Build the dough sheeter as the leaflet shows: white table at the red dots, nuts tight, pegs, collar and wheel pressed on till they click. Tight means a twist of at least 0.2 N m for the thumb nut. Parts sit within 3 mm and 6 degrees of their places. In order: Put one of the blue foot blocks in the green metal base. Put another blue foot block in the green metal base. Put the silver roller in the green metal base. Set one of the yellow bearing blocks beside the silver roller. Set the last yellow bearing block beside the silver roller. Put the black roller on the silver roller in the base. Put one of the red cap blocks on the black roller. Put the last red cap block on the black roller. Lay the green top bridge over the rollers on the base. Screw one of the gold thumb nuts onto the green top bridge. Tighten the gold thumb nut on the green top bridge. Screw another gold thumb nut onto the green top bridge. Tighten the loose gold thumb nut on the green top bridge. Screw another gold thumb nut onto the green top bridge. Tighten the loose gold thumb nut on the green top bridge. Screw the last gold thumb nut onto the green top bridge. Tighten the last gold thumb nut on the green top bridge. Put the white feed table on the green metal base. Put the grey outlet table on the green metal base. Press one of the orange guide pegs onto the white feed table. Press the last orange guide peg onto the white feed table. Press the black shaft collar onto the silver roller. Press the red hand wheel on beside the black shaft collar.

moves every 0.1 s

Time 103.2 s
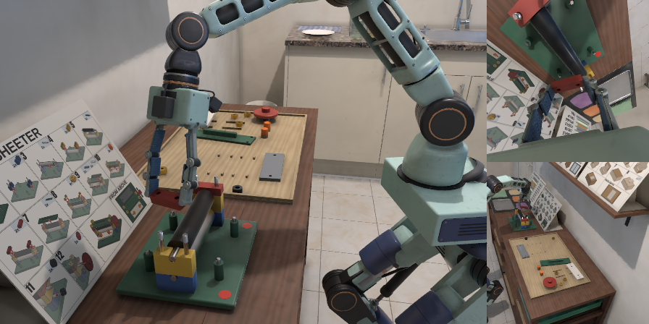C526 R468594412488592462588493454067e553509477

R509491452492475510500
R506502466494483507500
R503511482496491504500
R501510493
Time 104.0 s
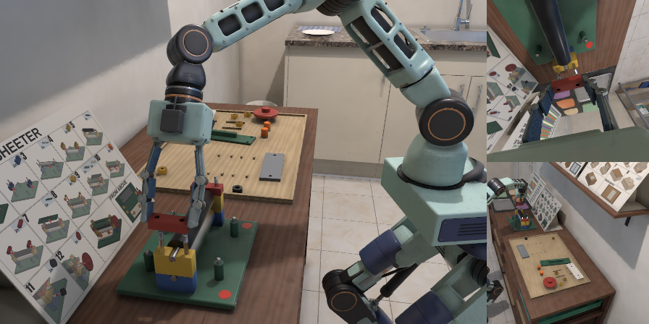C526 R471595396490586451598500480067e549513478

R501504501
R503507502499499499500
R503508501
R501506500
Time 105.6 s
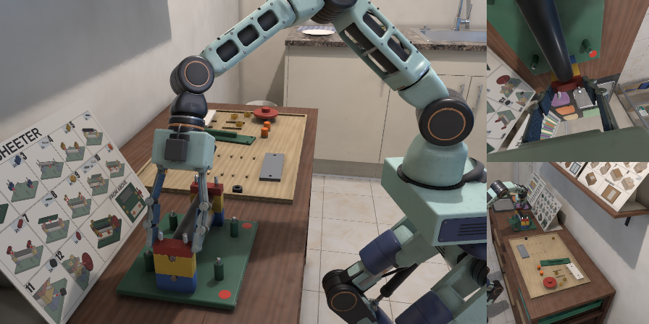C526 R472608396491586450598499481067e545517480

R500500501501500500515
hold
hold
hold
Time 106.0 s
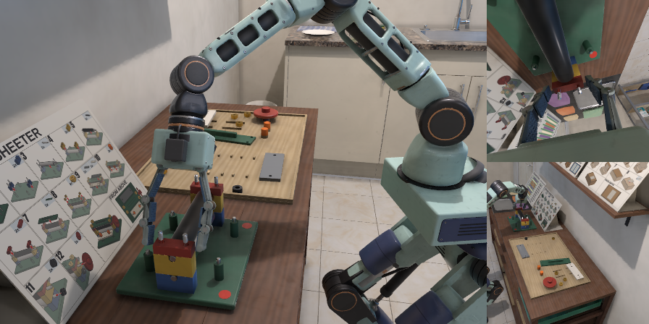C526 R472608397491586451598499481083e545517479

hold
hold
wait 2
R500485502500501500500
R501471507500502499500
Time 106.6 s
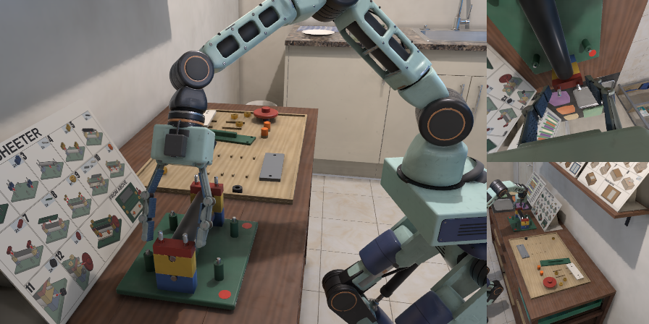C526 R472604397491586451598499480082e546516479

R502468524501506497500
R502478541502510494500
R503488552503512492500
R504497554503513492500
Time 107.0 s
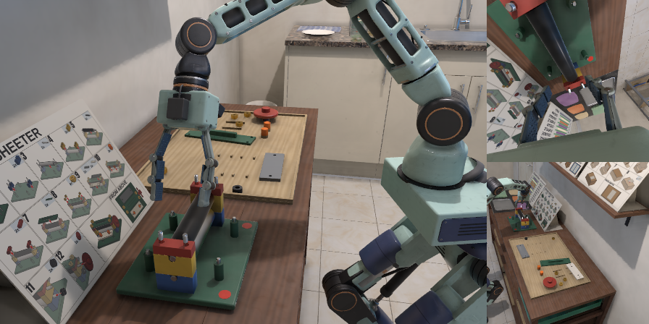C526 R473595415491589455593492465082e554509483

R503503555503513492500
R503504556503513492500
R503504555504514492500
R504504554504514492500
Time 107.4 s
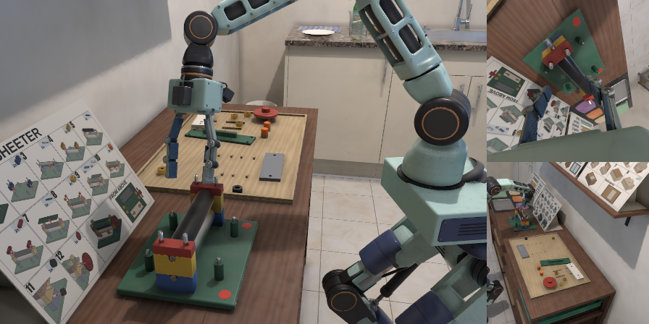C526 R474597439492592461583484446082e560507489

R504504556504514493500
R503504557504514493500
R504503555504514494500
R503504555504514494500e505501511
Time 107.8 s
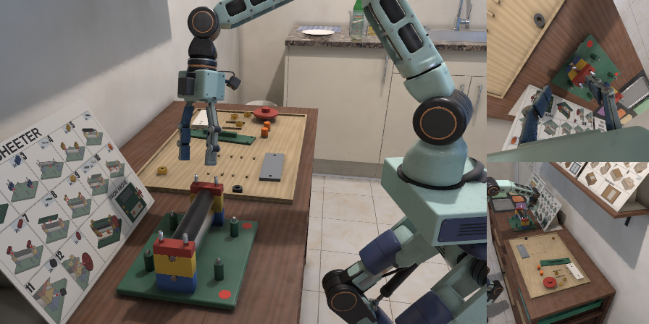C526 R476598463493594467568480429082e563506492

R503504557504515494500e503503512
R503504555504515494460e501503511
R503504555505515495460
R504503555505515495460
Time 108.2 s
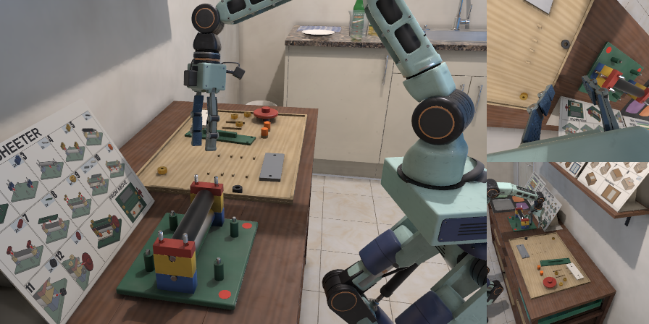C526 R477600487495597474548480415062e565507498

R504504555504515495462
R503504555504515496500
R503504556504515496500
R504503555504514496500
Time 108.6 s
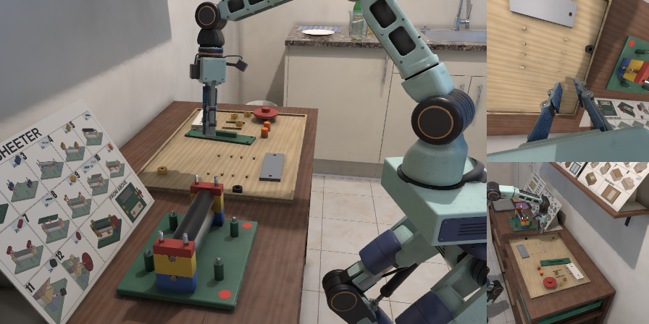C526 R478601511496598481526482405031e563509502

R504504556505515496500
R503503555505515497500
R503503555505515497500
R503504556505515497500
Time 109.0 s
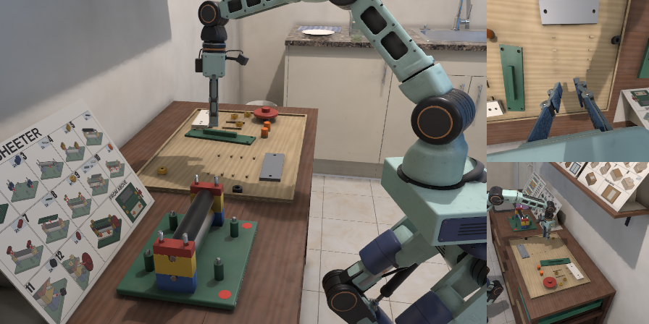C526 R480603536498599488504488401031e560515508

R503504555505515497500
R503504555505515498500
R504504556505516499500
R504506555505516499500
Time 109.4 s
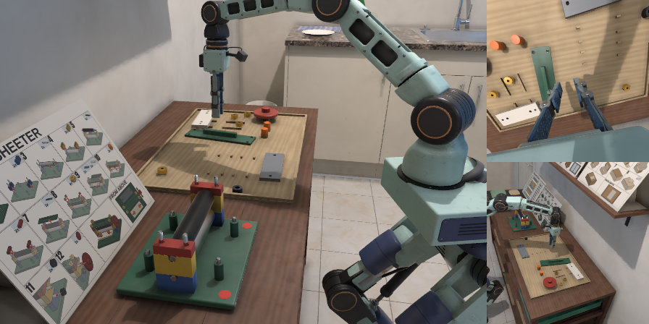C526 R481604560499600495480494402031e556524515

R503511551505514499500
R502518544504512499500
R502524527503508499500
R500524510
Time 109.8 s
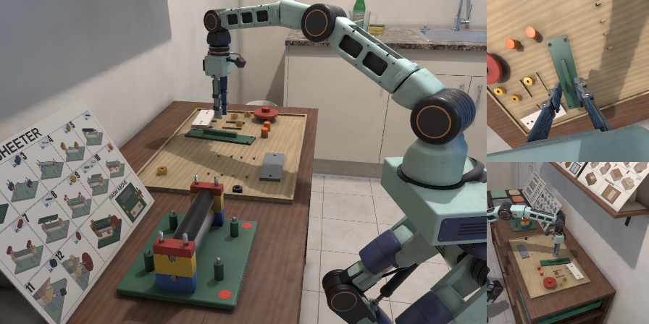C526 R482613575500600499465499406031e551536522

R499515500
hold
hold
hold
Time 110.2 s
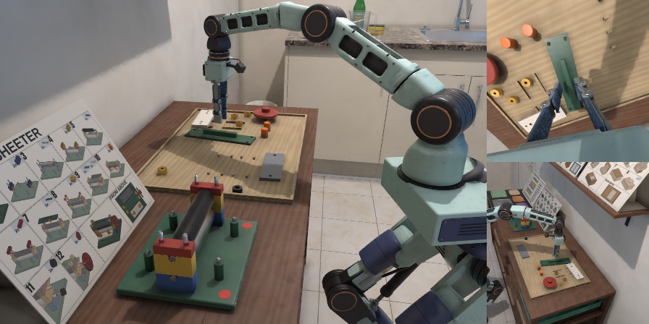C526 R482615575500600500466500406031e551537522

R498510501
R497520502
R497526501
R499524500
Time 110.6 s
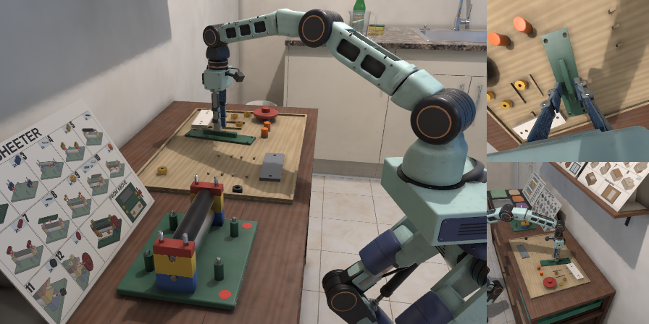C526 R481624575500600500466500406031e550540523

R500519500500500500500
R500514500
R500507501
hold
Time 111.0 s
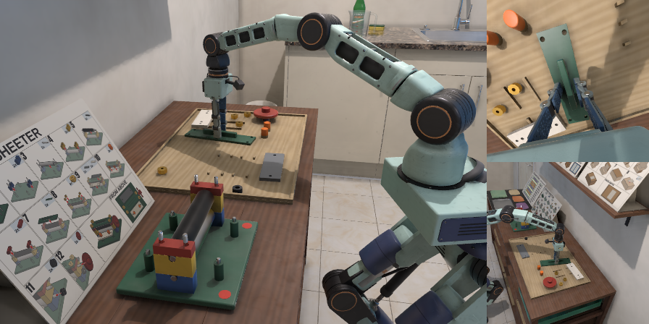C526 R481629575500600499466500406031e549542523

hold
R500500500500500500469
hold
hold
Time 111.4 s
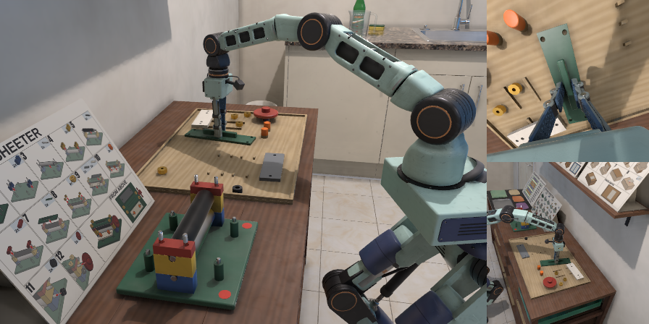C526 R481629575500600499466500406015e549542523

hold
hold
hold
hold
hold
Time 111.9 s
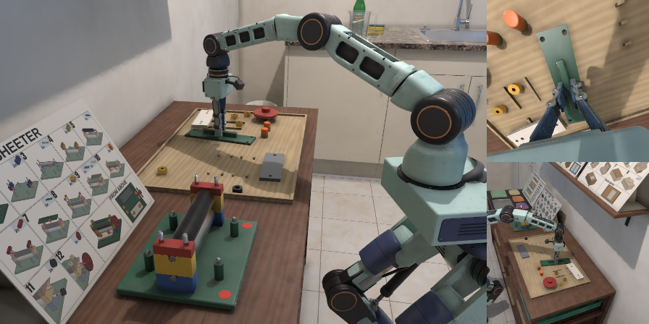C526 R481629575500600499466500406013e549542523

R500485498e504495501
R500470494500498500500
R499461481500494501500
R499465467500489500500
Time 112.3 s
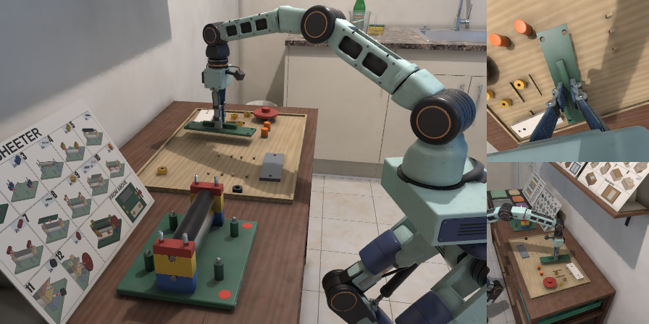C526 R481619572500600499470499405013e552536521

R498473456500486500500
R498481451499485500500
R498486447499484500500
R499487447500483499500
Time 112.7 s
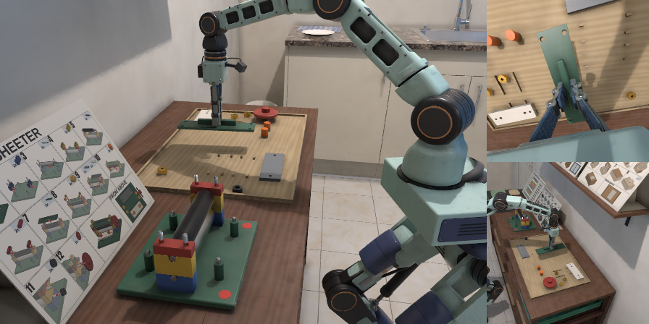C526 R480610551499600500492499400013e556521512

R498488447500483499500
R498488447499483500500
R498488448499484500500
R499488449500484500500
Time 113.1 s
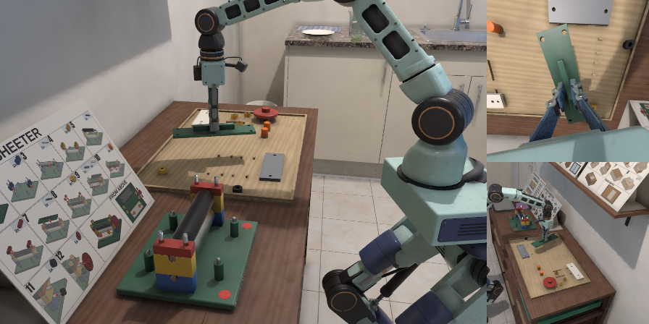C526 R480605528500600499517500401013e560512502

R498489448500483500500
R498489448499483499500
R498488447499483499500
R499488448500484500500
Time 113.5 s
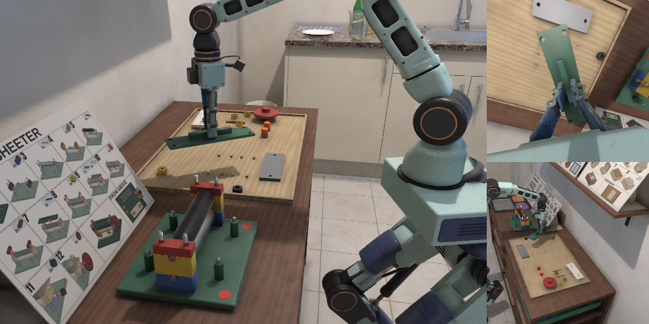C526 R479602509500600500538499408013e562507494

R499488447499484501500e504493487
R498489447499484500500
R498489450500483500500
R498488447500483500500
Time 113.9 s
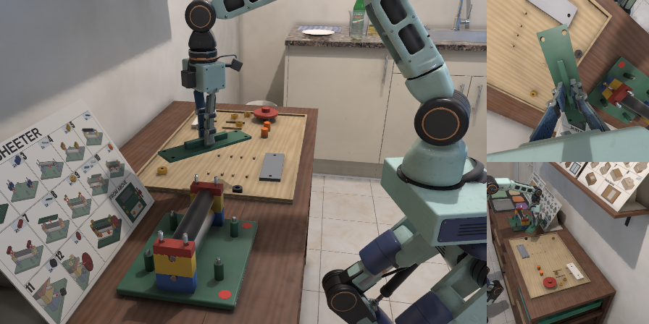C526 R478597483500600500563500422013e563504487

R499488448499484500500
R498489449499484500500
R498489448500483500500
R499489447500483500500
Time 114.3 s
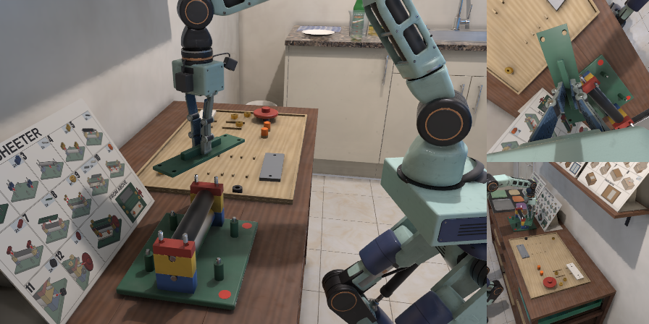C526 R478592461501600500580499440013e561504480

R498489448499484501500
R498489448499484501500
R498489448499483500500
R499491449500484500500
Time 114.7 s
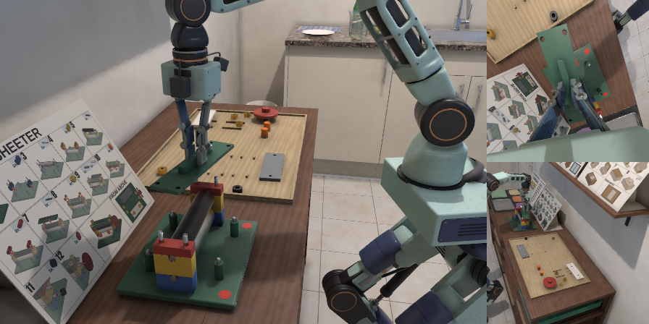C526 R477588438500600499593499462013e557506473

R499499452500485500500
R499507456499486501500e484511486
R499516474499492500500e488509495
R500519491499497500500
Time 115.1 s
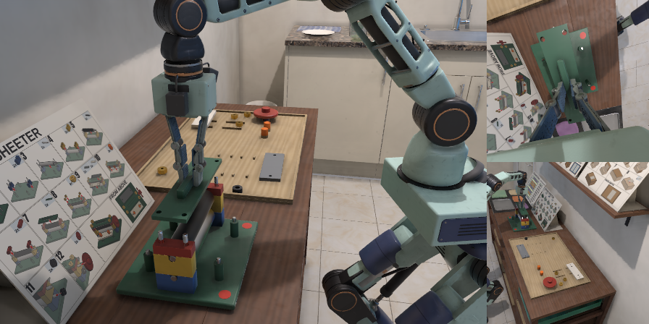C526 R477591420501600500598499480013e551511467

R500513500
R500503502
hold
hold
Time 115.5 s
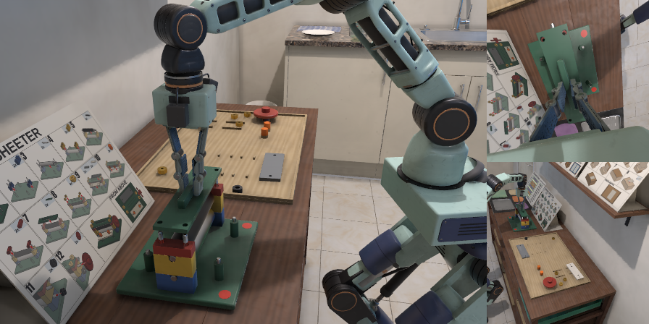C526 R477594420501600499598499481013e550511467

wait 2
R499503500501500501500
R499507500502500501500
R500508500
R500505501
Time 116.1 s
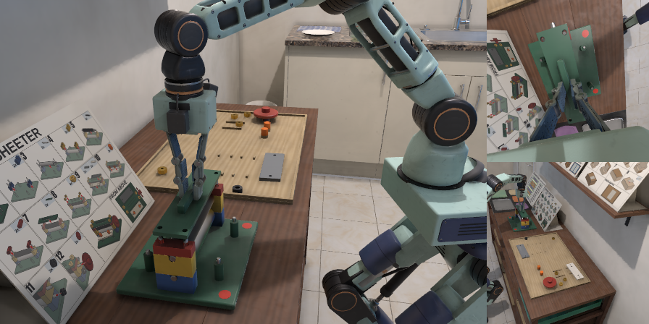C526 R477597420500600501598500481013e550512467

hold
hold
R500499500
hold
R500500500
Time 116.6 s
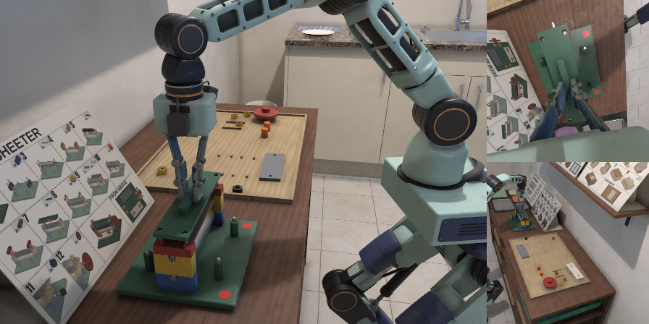C526 R476598421500600501598500481013e550512467

R500505500
R500511500
R500511500
R500507500
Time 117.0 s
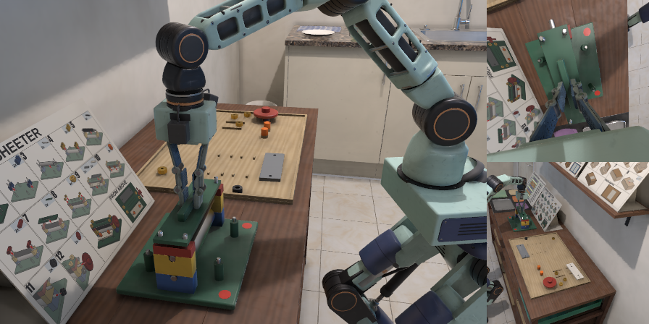C526 R476602421500600500598500481014e549512467

R501504500
R501504500501500500500
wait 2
R500502501
R500500502
R500500500
R500500499
R501500499
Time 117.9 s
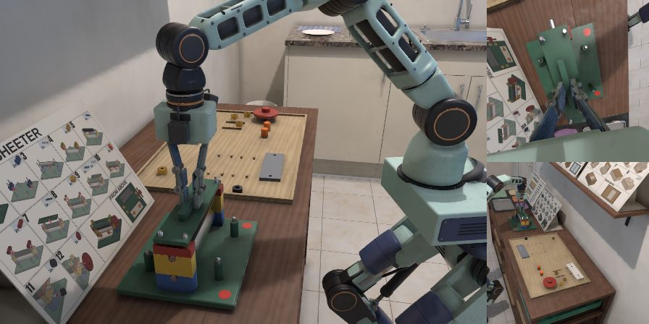C526 R476602421500600500598500481013e549512467

R502500501
R500500501
R498499500
R499499499
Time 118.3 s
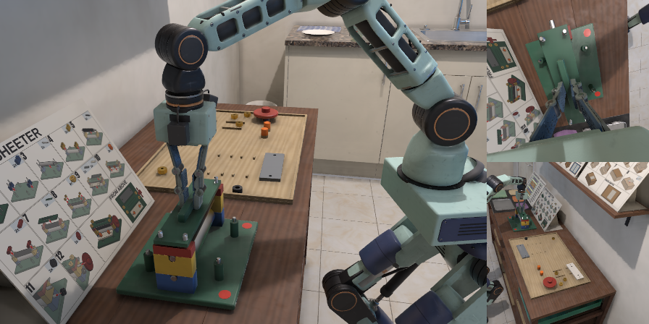C526 R476602421500600501598500481013e549513467

R501498498
R501498500
R500499502
R500501502
